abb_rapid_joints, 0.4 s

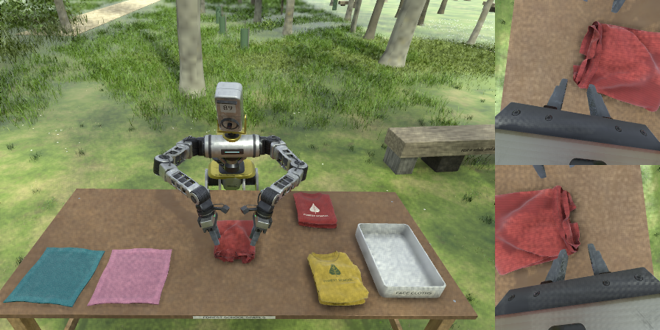R joints 103 22 -101 65 -72 69 -46, 600 -76 852, 22 29 -93, 97 -8 21, 39. L joints 95 19 -85 58 -83 78 -54, 610 72 851, 19 -31 -93, -98 2 -20, 38. Torso joints 226. Base. Camera 1504 -30 1803, -84 7 -54, 7 100 2
T_ROB_R: MoveAbsJ [103.3,21.8,-100.9,65.0,-72.2,68.8,-45.9], vmax, fine, tool0;
T_ROB_R: g_MoveTo 38.9;
T_ROB_L: MoveAbsJ [94.6,19.0,-84.7,57.7,-82.6,78.1,-54.2], vmax, fine, tool0;
T_ROB_L: g_MoveTo 38.5;
Set_torso [226.3];
Set_base [0.0,0.0,0.0];

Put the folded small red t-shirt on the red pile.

T_ROB_R: MoveAbsJ [103.9,22.9,-101.0,67.8,-72.4,68.9,-44.1], vmax, fine, tool0;
T_ROB_R: g_MoveTo 43.9;
T_ROB_L: MoveAbsJ [94.7,21.0,-84.8,62.0,-82.9,77.9,-51.9], vmax, fine, tool0;
T_ROB_L: g_MoveTo 44.4;
Set_base [-0.1,0.0,0.0];
